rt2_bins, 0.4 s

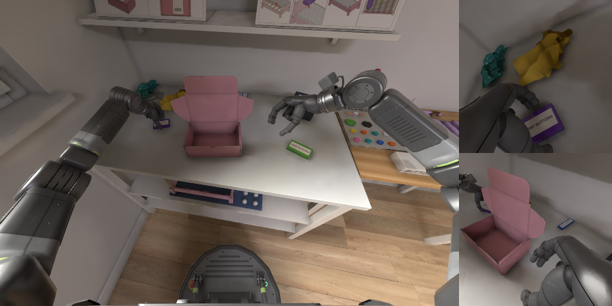R 509 -159 167, -18 47 -86, 93 36 -1, 47, tips 15 16 124, 24 78 126, 7 78 126, -10 41 66, -21 39 59. L 695 326 24, 3 -14 -99, -97 -23 0, 68, tips 15 -5 124, 24 -88 125, 7 -89 125, -10 -40 66, -22 -39 60. Base. Head 0 46. Camera 132 0 514, 61 0 -79, 0 -100 0

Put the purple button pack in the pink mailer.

0 128 128 128 128 128 128 130 128 128 128 128 128 128 128 128 128 128 128 128 128 128 128 128 128 124 128 128 128 91 128 124 128 128 131 128 128 131 128 128 128 128 128 128 128 128 128 128 128 128
